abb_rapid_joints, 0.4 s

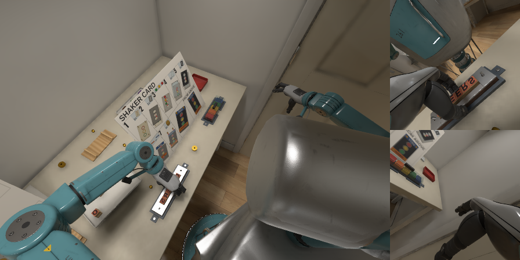R joints -48 56 55 130 41 -47 24, 398 -522 931, 29 -25 -92, 95 -7 32, 96, tips 15 -12 123, 21 106 124, 4 106 125. L joints 91 34 -103 104 117 -70 -91, 352 101 830, 0 -1 -100, 87 49 0, 41, tips 15 -18 124, 20 -73 125, 5 -73 125. Torso joints 257. Base. Camera 167 146 1528, 43 -33 -84, -55 -83 4
T_ROB_R: MoveAbsJ [-48.2,55.9,55.5,130.1,40.5,-46.7,23.5], vmax, fine, tool0;
T_ROB_R: g_MoveTo 96.0;
T_ROB_R: Set_thumb [15.1,-12.0,123.1];
T_ROB_R: Set_index [21.2,105.7,124.2];
T_ROB_R: Set_middle [4.1,106.4,125.3];
T_ROB_L: MoveAbsJ [90.7,34.0,-103.1,103.8,116.8,-70.2,-91.0], vmax, fine, tool0;
T_ROB_L: g_MoveTo 40.6;
T_ROB_L: Set_thumb [15.2,-17.8,124.2];
T_ROB_L: Set_index [20.0,-73.3,125.0];
T_ROB_L: Set_middle [4.7,-73.5,125.0];
Set_torso [256.5];
Set_base [0.0,0.0,0.0];

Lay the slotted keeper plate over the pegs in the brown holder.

T_ROB_R: Set_thumb [15.0,-12.0,123.1];
T_ROB_R: Set_index [21.2,105.6,124.3];
T_ROB_R: Set_middle [4.0,106.3,125.3];
T_ROB_L: MoveAbsJ [91.3,34.3,-102.6,104.4,117.3,-70.8,-90.4], vmax, fine, tool0;
T_ROB_L: g_MoveTo 48.7;
T_ROB_L: Set_thumb [15.2,-12.4,124.2];
T_ROB_L: Set_index [20.0,-79.2,125.0];
T_ROB_L: Set_middle [4.7,-79.8,125.0];
Set_base [0.0,-0.1,0.0];
